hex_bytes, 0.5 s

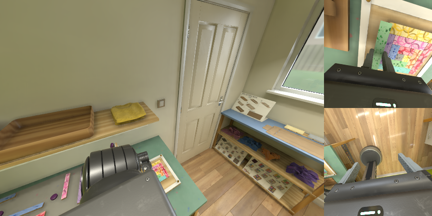R 493 396 -137, 0 100 0, 49 0 -87, 110. L -126 792 450, -2 100 5, 87 -1 49, 25. Base. Head 61 28. Camera 850, 0 47 88, 100 0 0

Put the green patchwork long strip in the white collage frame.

8008008008008008000008357CD80C7FF75B7E2D62800800800800800
